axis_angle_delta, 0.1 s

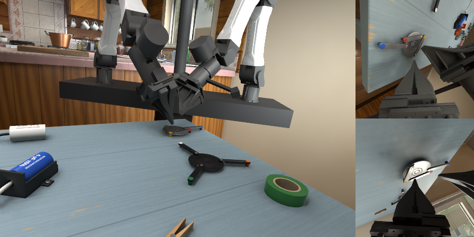R 400 37 34, 21 59 -78, -55 73 41, 0. L 350 63 49, 52 -54 -66, 65 -25 72, 0. Camera 954 104 196, -96 -9 -27, -12 99 11

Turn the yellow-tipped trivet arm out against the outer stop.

right position: 0.4 0.3 0.6; rotation: -0.46 -0.74 0.49 6.1
left position: 0.0 -0.5 -0.3; rotation: 0.55 -0.81 0.20 3.9
